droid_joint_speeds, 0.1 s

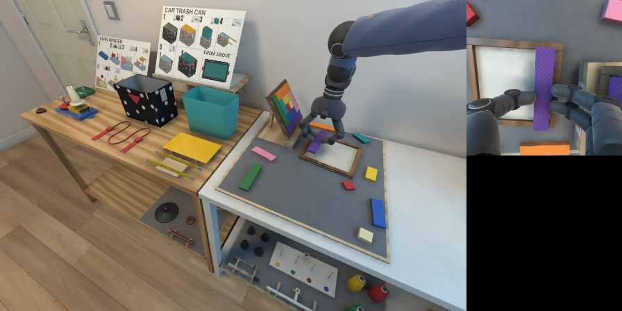R joints 116 17 -122 87 -68 29 82, 841 -59 49, -5 1 -100, 25 97 -1, 23, tips 0 -26 159, 15 20 160, -15 20 160. Torso joints 466. Base. Camera 136 26 530, 70 26 -66, 35 -94 0

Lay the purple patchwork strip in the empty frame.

[0.00, 0.00, 0.00, 0.00, 0.00, 0.00, 0.00, 0.94, 0.000, 0.000, 0.000, 0.000, 0.000, 0.000, 0.000, 0.000, 0.000, 0.000, 0.000, 0.000, 0.00]
